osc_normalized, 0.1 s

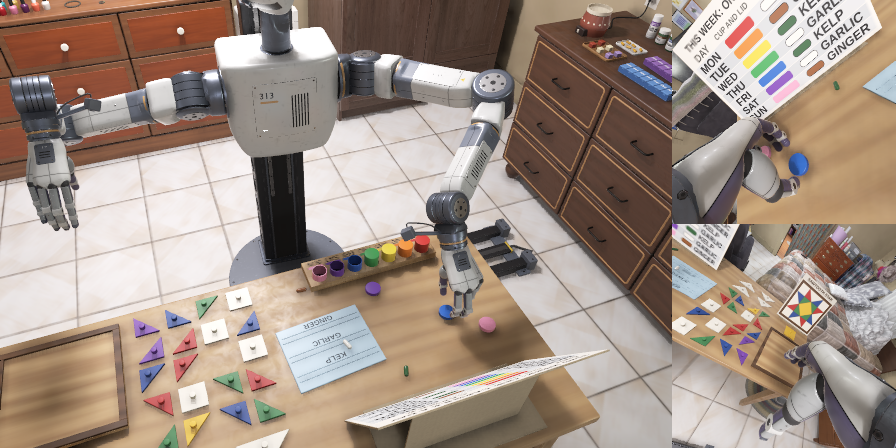R 354 -493 278, 0 0 -100, 100 0 0, 96, tips 15 -12 123, 21 106 124, 4 106 125, -13 107 122, -28 104 102. L 640 261 50, 0 0 -100, -100 -8 0, 47, tips 15 -16 124, 24 -77 125, 7 -78 125, -10 -40 66, -21 -39 59. Base. Camera 1266 -197 1025, -68 20 -71, 27 96 1

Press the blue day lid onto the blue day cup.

[0.000, 0.000, 0.000, 0.000, 0.000, 0.000, -1.00, 0.000, 0.000, 0.000, 0.000, 0.000, 0.000, 0.000, 0.000, 0.000, 0.000, 0.000, 0.000, 0.000, 0.000, 0.000, 0.000, 0.000, 0.000, 0.000, 0.000, 0.000, 0.02, 0.000, 0.000, 0.000, 0.000, 0.000, 0.000, 0.000, 0.000, 0.000, 0.000, 0.000, 0.000, 0.000, 0.000, 0.000, 0.000, 0.000, 0.000]
